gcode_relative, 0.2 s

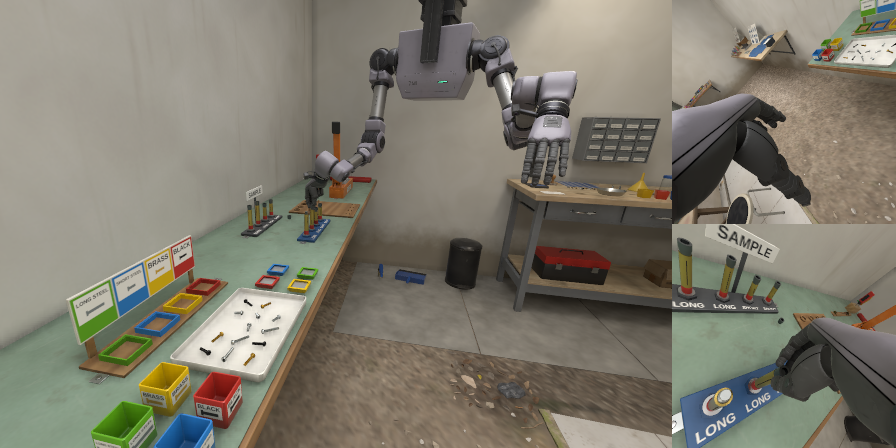R 394 -353 115, 0 0 -100, -51 -86 0, 15, tips 17 32 124, 22 62 125, 5 62 125, -12 43 55, -28 40 51. L 592 425 353, 0 0 -100, -100 0 0, 96, tips 15 12 123, 26 -105 124, 5 -106 125, -16 -106 122, -40 -102 103. Base. Camera 1463 430 464, -81 -50 -31, -53 85 2

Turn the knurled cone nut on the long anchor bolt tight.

T1 G91 G1 X0.0 Y0.0 Z0.0 A0.0 B0.0 C0.0 S15.3
T1 M100 (middle) 0.0 1.5 0.1
